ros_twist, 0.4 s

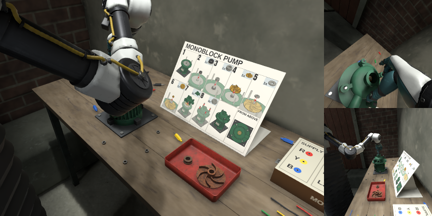R 496 -378 251, 3 -1 -100, 78 62 2, 71, tips 15 -12 123, 15 104 124, 6 44 76, -10 40 66, -21 39 59. Base. Camera -315 -439 592, 82 -9 -57, -12 -99 -1

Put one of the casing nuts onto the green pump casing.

twist: {linear: {x: -0.008, y: -0.029, z: -0.002}, angular: {x: 0.00, y: 0.00, z: -0.13}}
gripper: {position: 0.065}
thumb: {thumb_x: 0.000, thumb_y: 0.012, thumb_z: 0.004}
index: {index_x: 0.000, index_y: -0.007, index_z: 0.002}
middle: {middle_x: 0.000, middle_y: 0.000, middle_z: 0.000}
ring: {ring_x: 0.000, ring_y: 0.000, ring_z: 0.000}
little: {little_x: 0.000, little_y: 0.000, little_z: 0.000}
cmd_vel: {linear: {x: 0.000, y: 0.000}, angular: {z: 0.000}}
